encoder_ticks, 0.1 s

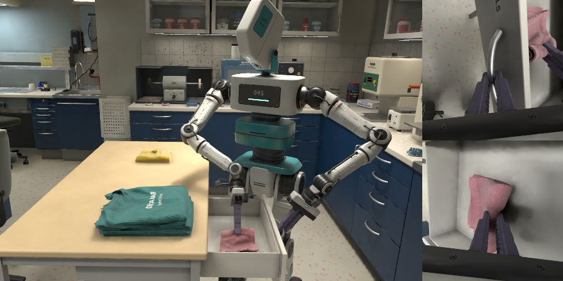R joints 54 10 -102 82 -164 52 163, 487 77 721, 54 31 -78, -68 -39 -62, 13. L joints 19 65 -63 104 73 -27 56, 381 221 716, 30 -51 -81, 40 -70 59, 12. Torso joints 400. Base. Camera 1636 597 1442, -84 -48 -26, -50 87 2
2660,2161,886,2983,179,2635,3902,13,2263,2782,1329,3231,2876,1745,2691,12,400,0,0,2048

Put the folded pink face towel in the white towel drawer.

2703,2145,805,2973,186,2612,3981,7,2262,2786,1329,3232,2875,1743,2692,0,399,0,0,2048
